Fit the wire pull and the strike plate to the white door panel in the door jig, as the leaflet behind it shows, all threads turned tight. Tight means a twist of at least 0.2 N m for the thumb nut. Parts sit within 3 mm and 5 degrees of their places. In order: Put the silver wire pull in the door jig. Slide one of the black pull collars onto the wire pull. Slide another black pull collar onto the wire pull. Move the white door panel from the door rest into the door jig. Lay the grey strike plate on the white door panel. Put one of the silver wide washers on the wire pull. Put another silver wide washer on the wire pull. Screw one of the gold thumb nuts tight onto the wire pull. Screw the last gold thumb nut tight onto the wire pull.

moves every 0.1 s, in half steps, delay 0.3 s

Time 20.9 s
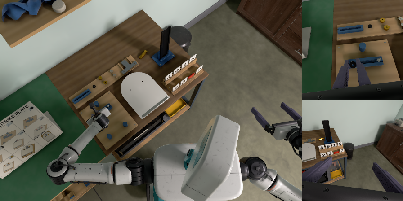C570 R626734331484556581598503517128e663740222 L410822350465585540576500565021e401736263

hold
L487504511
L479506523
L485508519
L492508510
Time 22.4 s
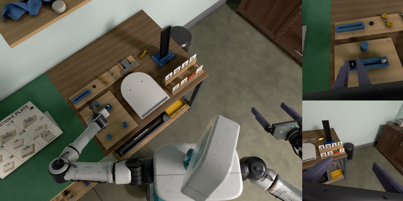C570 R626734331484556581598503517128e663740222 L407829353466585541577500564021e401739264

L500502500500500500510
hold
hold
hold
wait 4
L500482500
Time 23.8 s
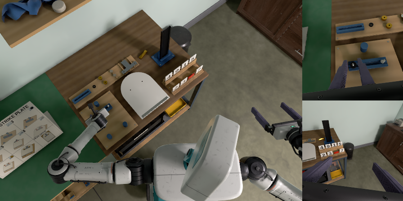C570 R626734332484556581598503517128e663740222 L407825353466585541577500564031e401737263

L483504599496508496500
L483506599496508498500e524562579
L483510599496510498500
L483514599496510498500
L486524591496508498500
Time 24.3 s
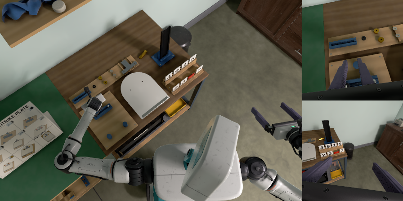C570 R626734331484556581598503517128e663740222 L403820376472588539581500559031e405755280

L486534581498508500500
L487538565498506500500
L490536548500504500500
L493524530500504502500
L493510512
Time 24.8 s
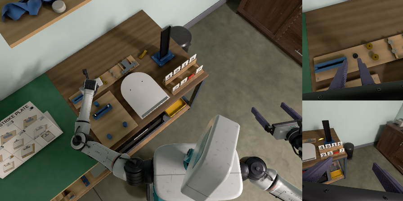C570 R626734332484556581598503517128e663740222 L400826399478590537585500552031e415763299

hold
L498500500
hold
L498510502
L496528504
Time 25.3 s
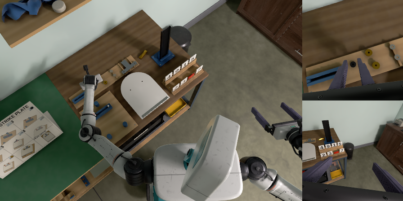C570 R626734331484556581598503517128e663740222 L398831406479591536587500550031e421765307

L496538506
L498534504
L498522502
L498510500
hold
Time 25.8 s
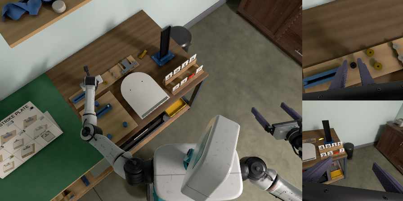C570 R626734331484556581598503517128e663740222 L398836407479591536587500550031e423766309

hold
hold
L500500500500500500486
hold
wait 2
L500484500
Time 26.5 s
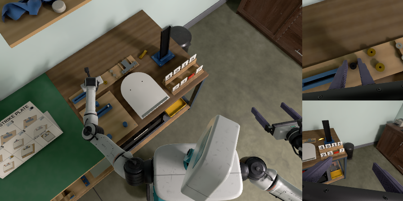C570 R626734331484556581598503517128e663740222 L397839407479591536587501550031e424767309

L500454500
L502430496502500500495
L506420490500502498500
L519434473500504498500
L541462444500504500500
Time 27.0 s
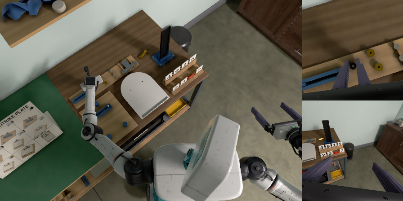C570 R626734332484556581598503517128e663740222 L397834407479591536587501550020e423766309

L556488423498504500500
L560498415498504498500
L562502413498504498500
L562504413498506498500
L562506415
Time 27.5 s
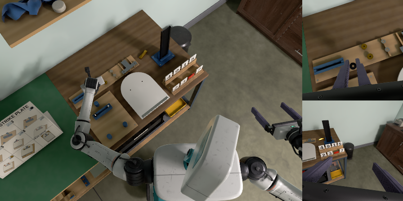C570 R626734331484556581598503517128e663740222 L406820396479590538588500547020e412761296

L558508419498504498500
L549510430
L539512446498502498500
L526510465
L511506486
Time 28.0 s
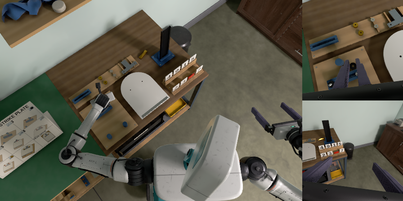C570 R626734331484556581598503517128e663740222 L423821371481590539590500543020e404752276

hold
L500502500
hold
L496502508
L489504521
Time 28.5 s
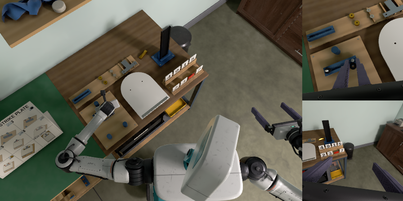C570 R626734331484556581598503517128e663740222 L428822365482591538590500543020e403751274

L489506525
L491508518
L496508508
L500508502
L500512500
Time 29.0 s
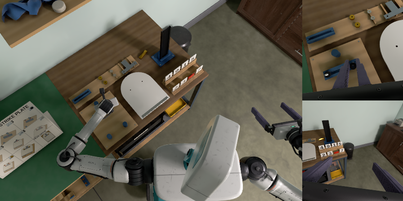C570 R626734332484556581598503517128e663740222 L426824369482591538590500543020e404753277

L500516500
L500520500
L500522500
L500516500
L500508500
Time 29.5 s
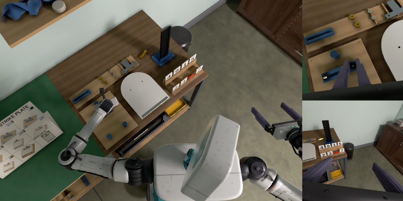C570 R626734331484556581598503517128e663740222 L426826369482591538590500543020e404755277

hold
hold
R500500500500500500460 L500502500500502500510
R500500500500500500460
R500500500500500500460
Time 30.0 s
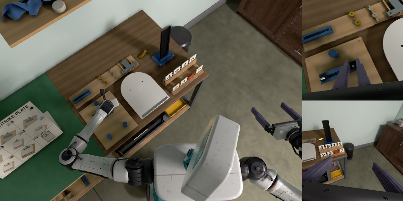C570 R626734331484556581598503517128e663740222 L426830369482591539590500543020e405756277

hold
R500500500500500500460 L500498500
R500500500500500500460
R500500500500500500460
R500500500500500500473
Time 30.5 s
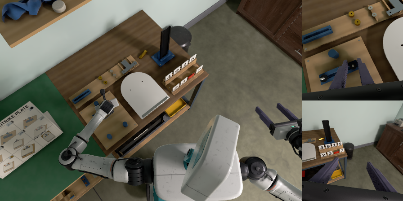C570 R626735331484556581598503517071e663740222 L426830369483591539591500542030e405755277

hold
hold
R498502504 L500496500
R491520518496498506500 L500472500
R484540535491494514500 L500446498498498500500
R478558551489492519500 L497440484
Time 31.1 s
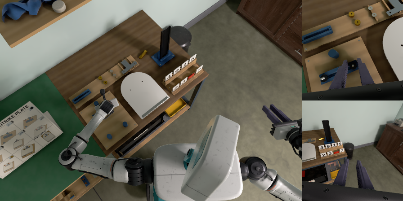C570 R626735331484556581598503517024e663740222 L426830369482591539591500542030e404755277

R469570559489492523500 L492448466496496500500
R465576560489492523500 L488460453496492498500
R467576562489492523500 L489470447496492496500
R467574564487492525500 L488478449494494498500
R463574562487492525500 L490482459494494498500
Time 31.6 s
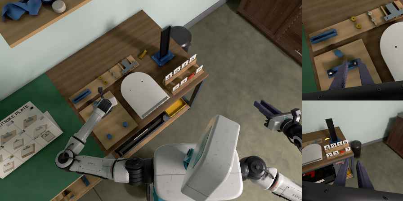C570 R621747342472560575596518522024e667736228 L425818365482591537590500544030e403749274

R457576556487492525500 L495492478
R451574552487490527500 L498498492
R444574547487490527500
R438574541485492527500
R432572533485490527500
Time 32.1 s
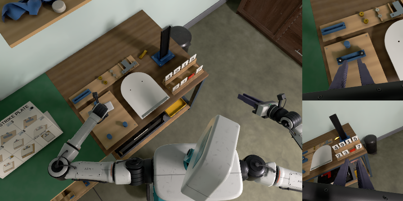C570 R609770360449559563585546526024e676734252 L422812354482593533587500549030e401739265

R429568527487490527500
R423566520487492527500
R417564514487492525500
R416560506487490525500
R414556500487490525500
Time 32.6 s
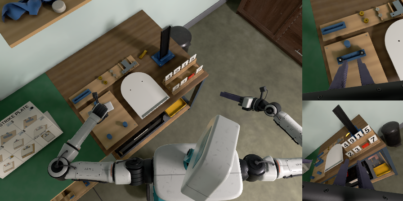C570 R592788369431551550569568526024e677739272 L422812354482593533587500549030e401739265

R410554496487492525500
R410554494487492523500
R410552492487492523500e460570550
R410550492487492525500e452578542
R410550494487492523500e444588531
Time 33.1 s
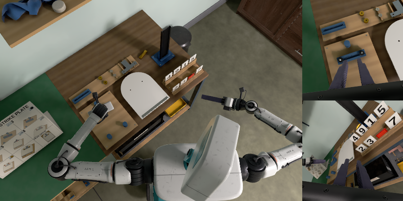C570 R568805371415538537547586521024e671754292 L422812354482593533587500549030e401739265

R412552494487492523500e435590527
R412552494487492523500
R412550494487492523500
R414544496487492523500
R420540500489492521500
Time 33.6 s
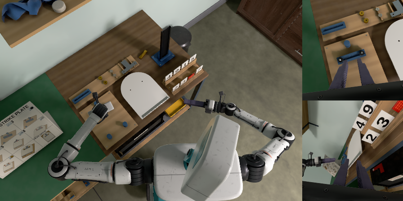C570 R543819369406520526524596512024e656777303 L422812354482593533587500549030e401739265

R436530503491494516500
R454520504493498512500
R476510503496500506500
hold
hold
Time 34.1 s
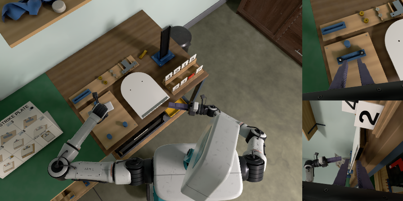C570 R521830368401502516502600502024e633795308 L422812354482593532587500549030e401739265

hold
R482500505
R462500508
R452500508
R452500508
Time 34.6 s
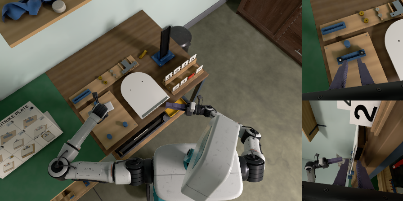C570 R518832369401500516500600500024e628797309 L422812354482593533587500549030e401739265

R452500508
R454500508
R460500508
R468500506
R482500503
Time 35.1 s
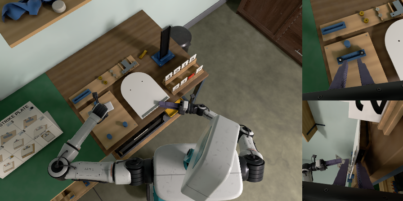C570 R504832371401500516500600500024e617798312 L422812354482593533587500549030e401739265

hold
hold
R500500500500500500476
hold
hold
hold
